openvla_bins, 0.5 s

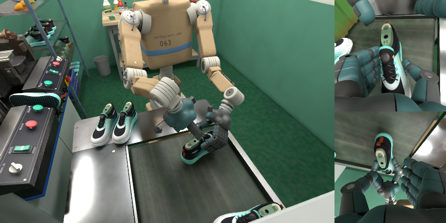R 101 74 736, 41 51 76, -53 -54 65, 73, tips 0 -51 180, 43 48 183, 14 48 183, -14 48 183, -43 48 183. L 176 149 819, -55 84 3, -56 -39 73, 58, tips 0 47 180, 43 -37 183, 14 -37 183, -14 -37 183, -43 -37 183. Camera 747, -3 -73 -69

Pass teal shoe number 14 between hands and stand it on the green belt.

128 128 128 128 128 128 120 128 128 128 128 128 128 128 128 128 128 128 128 128 128 128 111 157 130 133 121 125 70 128 128 128 128 128 128 128 129 127 128 128 128 128 128 128
